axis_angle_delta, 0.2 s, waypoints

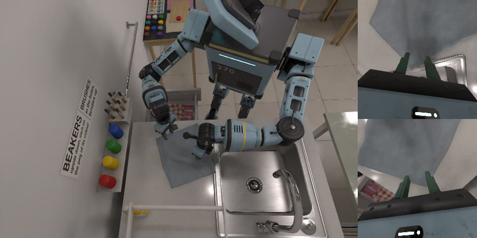R 512 -184 1006, 20 15 -97, 98 -10 19, 40. L 532 11 1010, 16 -8 -98, -98 10 -17, 40. Base. Camera 782 149 1975, -34 -30 -89, -48 87 -11

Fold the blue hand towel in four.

right position: 0.4 0.3 -0.2; rotation: -0.13 0.15 0.98 2.6
left position: -0.3 -0.1 -0.2; rotation: -0.13 0.15 0.98 2.5
base: 0.0 0.0 0.0
